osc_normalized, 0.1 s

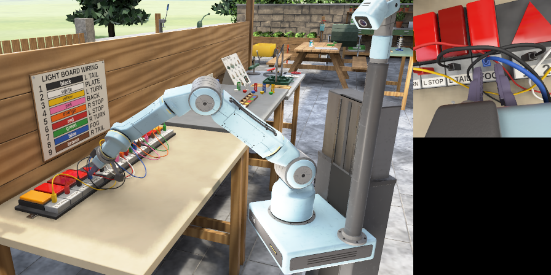R 738 -212 908, 55 -37 -75, -54 -84 2, 19. Base. Camera 631 1047 1460, -23 -91 -33, -97 24 0

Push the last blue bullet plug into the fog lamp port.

[-0.044, 0.034, 0.110, 0.000, 0.000, 0.000, 0.48, 0.000, 0.000, 0.000]
